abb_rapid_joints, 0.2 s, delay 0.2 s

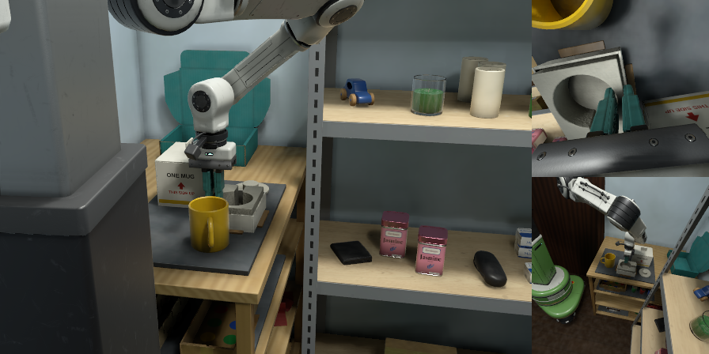R joints 47 91 -131 110 -105 52 -106, 672 -8 67, 0 0 -100, 9 100 0, 12. Torso joints 518. Base. Camera -486 -237 552, 93 9 -35, 10 -100 0
MoveAbsJ [46.8,91.5,-130.9,110.5,-105.4,51.6,-105.9], vmax, fine, tool0;
g_MoveTo 12.3;
Set_torso [518.0];
Set_base [0.0,0.0,0.0];

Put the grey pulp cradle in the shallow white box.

MoveAbsJ [46.7,91.3,-131.0,110.3,-105.5,51.6,-105.9], vmax, fine, tool0;
g_MoveTo 23.5;
Set_base [-0.1,0.0,0.0];
